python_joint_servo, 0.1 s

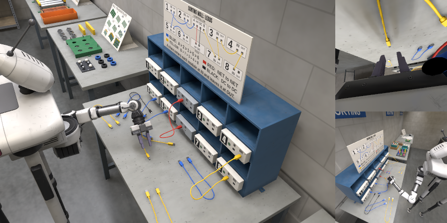R joints -83 68 86 116 -109 -84 62, 627 33 72, -5 -67 -74, 100 -7 0, 32. Torso joints 600. Base. Camera 175 -976 1173, 39 68 -62, 87 -50 0
arm.servo_j([-1.453, 1.179, 1.493, 2.025, -1.898, -1.460, 1.083])
arm.gripper.move(0.032)
torso.move(0.600)
base.move(0.000, 0.000, 0.000)

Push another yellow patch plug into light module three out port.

arm.servo_j([-1.458, 1.155, 1.534, 2.020, -1.865, -1.448, 1.111])
torso.move(0.601)
